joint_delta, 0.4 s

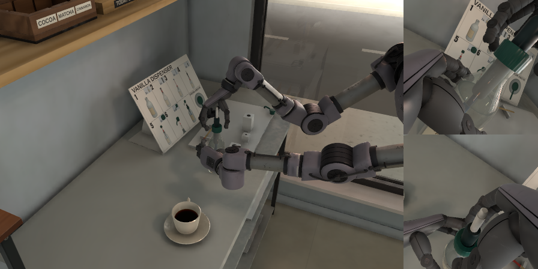R joints 47 -3 85 11 -100 18, 652 -189 986, -12 34 -93, 99 -6 -15, 53, tips 15 13 124, 24 81 125, 5 81 125, -11 40 66, -27 38 60. L joints 54 -20 28 69 -50 -12, 649 -192 893, -27 -92 -30, -95 30 -6, 84, tips 15 3 124, 25 -97 126, 5 -96 125, -15 -96 122, -38 -94 107. Torso joints 400. Base. Camera 694 895 1694, 1 -82 -57, -100 -1 0

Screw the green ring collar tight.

R515518477558491444499t500500500i500500500m500500500r500500500l500500500 L499503501500496543501t500500500i500500500m500500500r500500500l500499500 B500500500
